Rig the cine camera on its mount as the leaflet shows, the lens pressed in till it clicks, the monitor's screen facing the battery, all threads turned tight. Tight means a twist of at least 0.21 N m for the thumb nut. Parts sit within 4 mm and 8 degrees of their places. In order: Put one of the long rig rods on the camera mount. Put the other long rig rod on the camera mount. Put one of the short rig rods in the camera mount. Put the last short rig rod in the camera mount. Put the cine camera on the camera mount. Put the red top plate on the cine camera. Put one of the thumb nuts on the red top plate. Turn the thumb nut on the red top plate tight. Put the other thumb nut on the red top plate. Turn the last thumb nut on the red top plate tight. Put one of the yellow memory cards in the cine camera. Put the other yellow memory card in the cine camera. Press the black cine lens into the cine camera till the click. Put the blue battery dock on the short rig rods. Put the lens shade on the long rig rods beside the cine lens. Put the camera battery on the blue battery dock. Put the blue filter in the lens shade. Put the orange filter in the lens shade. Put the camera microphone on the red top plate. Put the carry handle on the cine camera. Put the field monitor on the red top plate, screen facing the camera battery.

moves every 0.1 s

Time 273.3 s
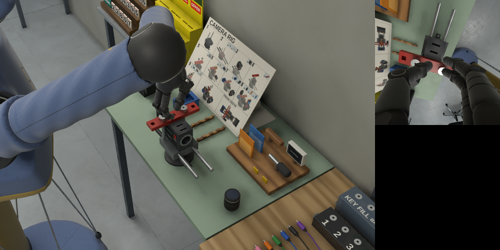C545 R485778548498600499431498428020t500478677i515521678m485521678e479646450

R551512483499505501500t500507498i500495499m500495499e508514487
R552515483499505500500t500502500i500498500m500497500e509517490
R550516484500504499500t500506498i500495498m500495498e509517493
R549517484500504499500t500499501i500500501m500499500e510518495
R550518484499504499500i500500501e512518497
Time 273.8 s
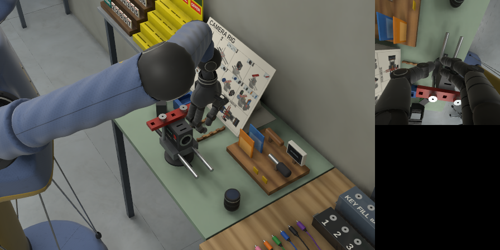C545 R512787539496600499425496434013t500482676i515518678m485517677e484653445

R550521484499504500500i500501501m500501501e513520501
R549523484499504500500e514524501
R548523485499504499500e518535496
R548525484499504499500e519538497
R546528485499504499500e516532502
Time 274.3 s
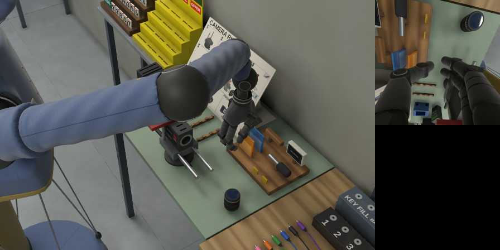C545 R538800530495600498421494439015t500481677i515518678m485518678e491667444

R543531486499505499500e517536504
R539532489499505499500e518542503
R529531492499504499500
R518527495499503499500
R507516499
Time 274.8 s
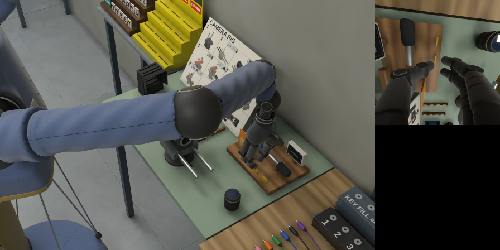C545 R554816524494600497417493445015t500481677i515518678m485518678e498683447

hold
hold
hold
R499510501500501501500
R500520501
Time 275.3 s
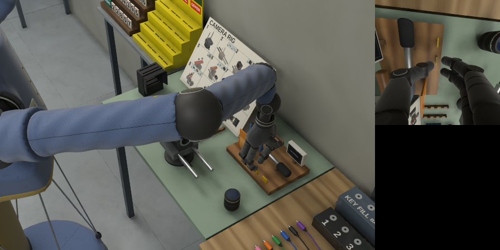C545 R554819525493600497416493446015t500481677i515518678m485518678e499685447

R500523501499501501500
R500516501
R498508501
hold
hold
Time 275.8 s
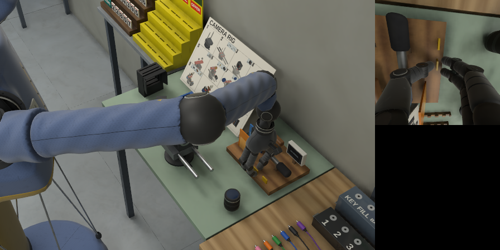C545 R554825525493600496416492446015t500481677i515518678m485518678e501690449

R499499501
Rt500504500i500495500m500496500
Rt500505500
Rt500505500i500495500m500495500
Rt500505500i500494500m500495500
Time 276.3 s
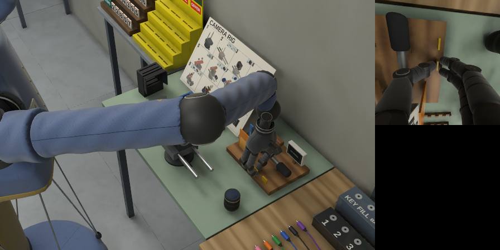C545 R554826525493600496416492446005t500486677i515513678m485514678e501690449

Rt500505500i500494500m500495500
Rt500505500i500494500m500495500
Rt500500499i500499499m500495500
Rt500505498i500495498m500497499
Rt500509495i500492496m500495497
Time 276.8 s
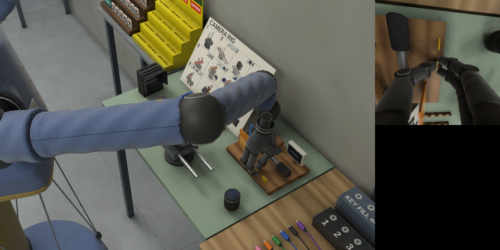C545 R554825525493600496416492446000t500487677i515510679m485509678e501690449

Rt500513494i500490496m500493496
hold
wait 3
R499497500
hold
hold
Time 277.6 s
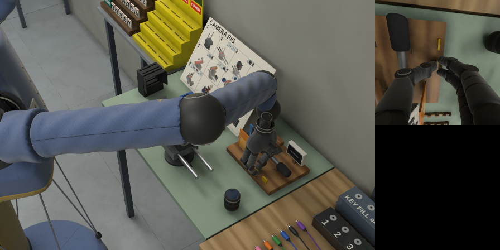C545 R554825525493600496416492446000t500489676i515509678m485509678e501690449

hold
R499491500
R498483501500498500500
R493473502500492500500
R486469504500485500500
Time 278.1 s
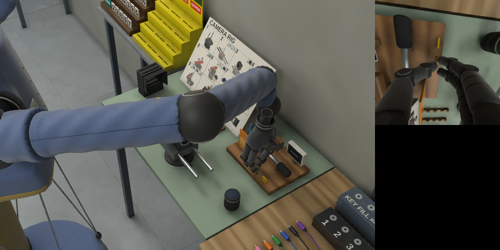C545 R553820525493600496419492442000t500489676i515509678m485510678e500686448

R474465507501476499500e489470498
R463463511501470499500e486465497
R457464513500470499500e486466498
R455467514500472500500e487470499
R454469514500474501500e487472500
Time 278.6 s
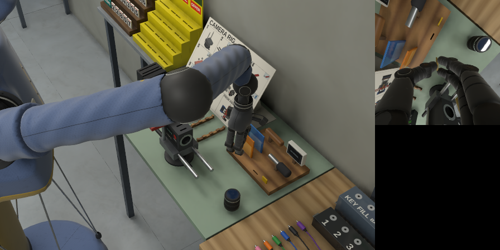C545 R536802530498600495454495411000t500489676i515509678m485510678e492668446

R454470514500475501500
R453471515500475500500
R451472515499474500500
R450474515499474501500
R450476515499472501500e486476508
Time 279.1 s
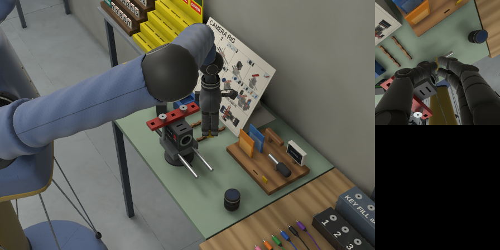C545 R512787537501600494499494400000t500489676i515509678m485510678e485654447

R451479516499468501500e485475511
R454484514498466500500e487478513
R464493511498470501500e493487512
R477501508499477501500e498496509
R490504504499488501500
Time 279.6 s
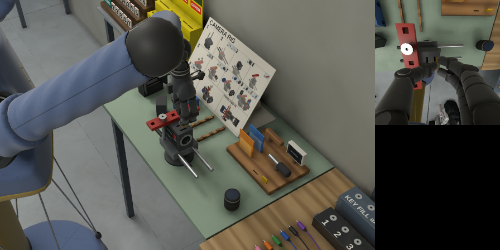C545 R492782543505600493549492413000t500489676i515509678m485510678e479644453

hold
hold
hold
R498503501500503500500
R498507502499506500500
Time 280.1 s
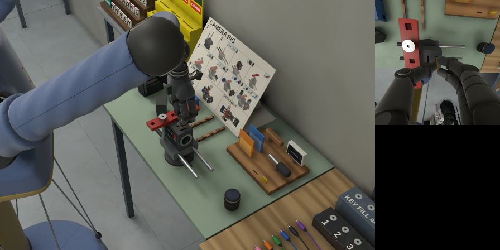C545 R491783543504600493551492415000t500489676i515509678m485510678e479644454

R499508502
R500506501
hold
hold
hold
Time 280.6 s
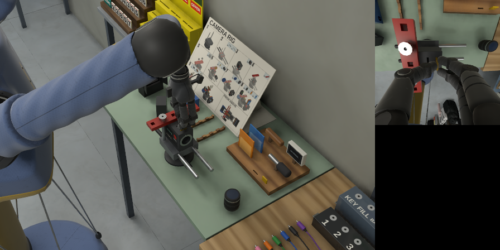C545 R491786543504600492548491413000t500489676i515509678m485510678e480646455

hold
R498505502
R498510501
R499508501
hold
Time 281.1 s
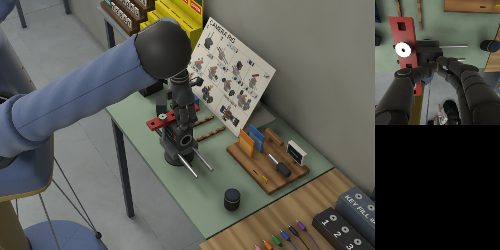C545 R491789543504600492548491413000t500489676i515509678m485510678e482648456

hold
hold
Rt500506498i500495498m500496498
Rt500499500i500499500m500499500
Rt500498500i500502500m500501500
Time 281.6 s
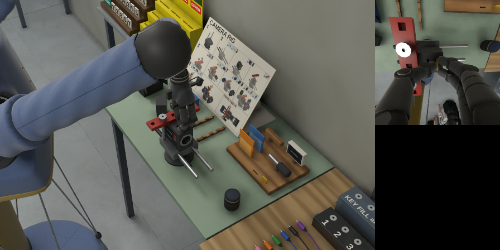C545 R491789543504600492548491413000t500487677i515510679m485510678e482648456

Rt500497500i500503500m500503500
Ri500503500m500503500
hold
Ri500503500
Rm500501500
Rt500499500
Rm500501500
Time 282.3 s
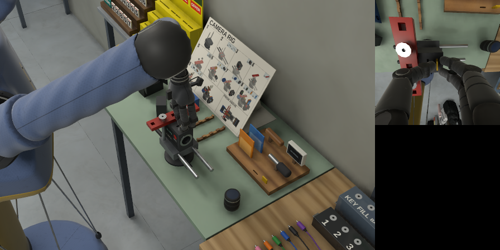C545 R491789543504600492548491413007t500485677i515514678m485514678e482648456

R498495501
R499488501
R499483500
R499481500
R498484500e493491497
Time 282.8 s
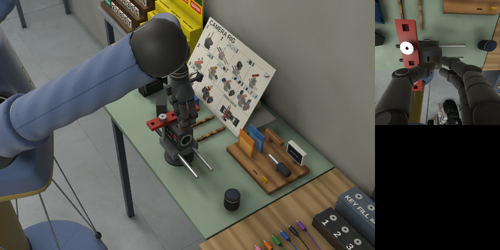C545 R491783543504600492548491413008t500484677i515515678m485514678e480645454

hold
hold
hold
hold
hold
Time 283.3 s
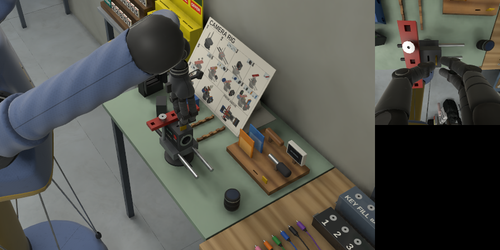C545 R491781543504600492548491413008t500484677i515515678m485514678e478643454

R507495498500509500500t500496500i500503500m500504500
R517493494501519499500
R532499487502527499500t500497500
R544508481502531499500
R551516478502531500500e513525481
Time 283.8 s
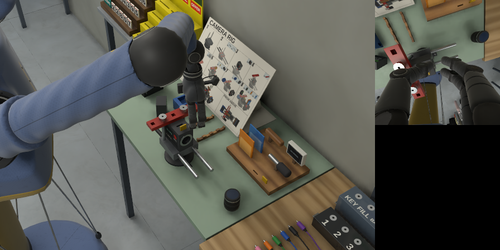C545 R504782538501600493515493401015t500480677i515517678m485518678e481649447

R551518479501528500500
R550520480501526499500
R549521481501524498500
R549523480500523499500
R549524480500523499500e514527497
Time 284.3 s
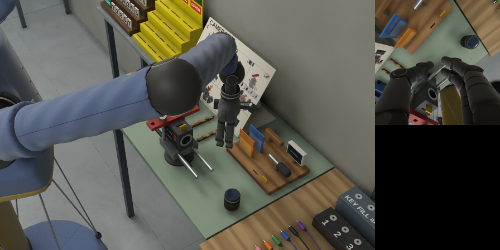C545 R530793527498600495469494405015t500480677i515517679m485518678e488662441

R549526481500524499500e514528499
R547527481500525499500e515531500
R545530482500528499500e516535501
R544531483500530499500
R534529487500527499500
